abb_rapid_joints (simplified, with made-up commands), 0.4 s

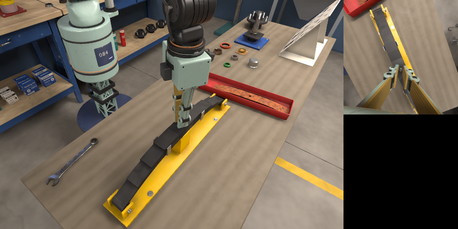R joints 18 48 78 0 54 103, 905 -278 153, 0 0 -100, 86 -50 0, 16. Torso joints 147. Camera 1173 -673 645, -43 56 -71, 78 62 2
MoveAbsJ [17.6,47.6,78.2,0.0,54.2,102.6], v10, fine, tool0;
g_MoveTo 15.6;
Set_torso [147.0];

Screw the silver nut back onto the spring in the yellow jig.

MoveAbsJ [17.6,47.6,78.2,0.0,54.1,130.4], v10, fine, tool0;
g_MoveTo 25.9;
